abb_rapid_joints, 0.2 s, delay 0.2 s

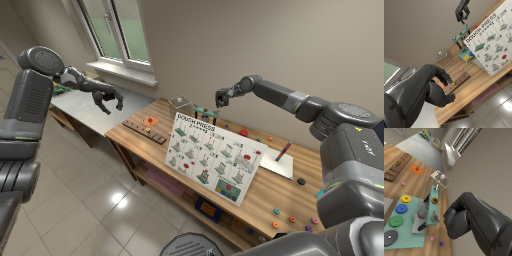R joints 88 53 -88 71 94 -43 -8, 639 -330 235, 15 7 -99, 90 40 17, 0, tips 23 45 82, 17 48 125, 6 44 74, -10 40 66, -22 38 60. L joints 74 24 -31 70 69 -96 -25, 587 175 338, 0 0 -100, -58 82 0, 27, tips 15 -26 125, 24 -68 125, 6 -68 125, -10 -40 66, -21 -39 59. Torso joints 360. Base. Head -15 42. Camera 77 -23 638, 71 -19 -68, -26 -97 0
T_ROB_R: MoveAbsJ [87.9,53.1,-87.7,71.3,94.3,-43.3,-7.9], vmax, fine, tool0;
T_ROB_R: g_MoveTo 0.0;
T_ROB_R: Set_thumb [23.0,45.3,81.6];
T_ROB_R: Set_index [17.4,48.4,124.5];
T_ROB_R: Set_middle [6.3,43.6,74.3];
T_ROB_R: Set_ring [-10.1,40.0,66.2];
T_ROB_R: Set_little [-22.4,38.3,60.3];
T_ROB_L: MoveAbsJ [74.0,24.5,-30.7,70.3,68.6,-96.2,-24.5], vmax, fine, tool0;
T_ROB_L: g_MoveTo 27.0;
T_ROB_L: Set_thumb [14.5,-25.9,124.9];
T_ROB_L: Set_index [23.6,-67.6,125.4];
T_ROB_L: Set_middle [5.9,-68.3,124.9];
T_ROB_L: Set_ring [-10.2,-40.0,66.0];
T_ROB_L: Set_little [-21.2,-39.3,59.3];
Set_torso [359.9];
Set_base [0.0,0.0,0.0];
Set_head [-15.0,42.1];

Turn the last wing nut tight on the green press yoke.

T_ROB_R: MoveAbsJ [85.9,53.2,-87.5,71.3,94.2,-41.3,-9.1], vmax, fine, tool0;
T_ROB_R: Set_thumb [20.5,44.1,79.8];
T_ROB_R: Set_index [17.4,47.4,124.5];
T_ROB_R: Set_middle [6.2,44.0,74.3];
T_ROB_R: Set_ring [-10.1,40.0,66.0];
T_ROB_R: Set_little [-22.3,38.3,59.9];
T_ROB_L: g_MoveTo 26.9;
T_ROB_L: Set_thumb [14.6,-26.0,124.9];
T_ROB_L: Set_index [23.7,-67.5,125.4];
T_ROB_L: Set_middle [5.9,-68.4,124.9];
T_ROB_L: Set_ring [-10.3,-39.9,66.0];
T_ROB_L: Set_little [-21.5,-39.3,58.6];
Set_base [0.1,0.0,0.0];
